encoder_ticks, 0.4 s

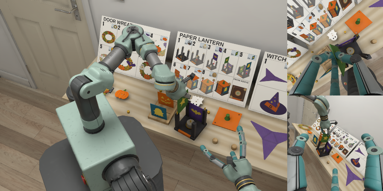R joints 15 47 4 121 -81 72 -150, 419 -184 312, 27 96 -7, 96 -27 -8, 142, tips 0 -82 147, 71 41 147, -71 41 147. L joints 94 36 -96 133 -164 127 -15, 470 178 202, 49 22 -84, 43 -90 2, 0, tips 0 8 146, 5 -4 146, -4 -4 146. Torso joints 384. Base. Camera -61 -661 1312, 25 62 -74, 89 -46 -8
2215,2582,2093,3427,1124,2872,346,142,0,-82,147,71,41,147,-71,41,147,3115,2456,959,3560,187,3495,1882,0,0,8,146,5,-4,146,-4,-4,146,384,0,0,2048

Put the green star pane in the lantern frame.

2210,2580,2092,3425,1124,2873,338,142,0,-82,147,71,41,147,-71,41,147,3094,2435,808,3539,160,3352,2030,39,0,-19,126,-28,15,113,27,15,113,388,0,0,2048
